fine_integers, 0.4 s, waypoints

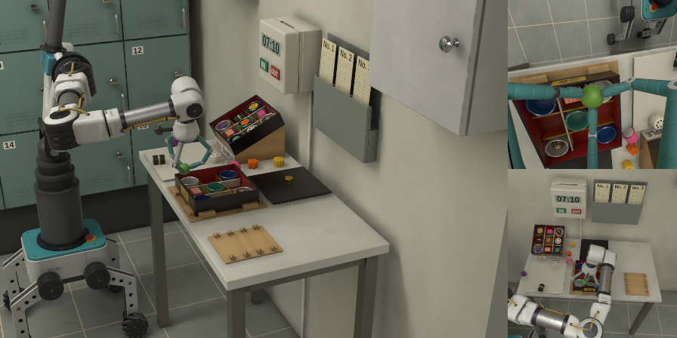R 328 -535 76, 0 19 -98, 62 77 15, 30, tips 0 -21 166, 19 11 167, -18 11 167. Base. Camera -274 -2469 1047, 36 83 -43, 92 -40 0
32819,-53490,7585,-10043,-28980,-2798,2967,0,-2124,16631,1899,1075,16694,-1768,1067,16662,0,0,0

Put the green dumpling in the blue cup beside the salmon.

34932,-63778,5422,-12199,-28872,-110,1419,0,-1116,16221,500,270,15992,-465,369,16059,1,9,2
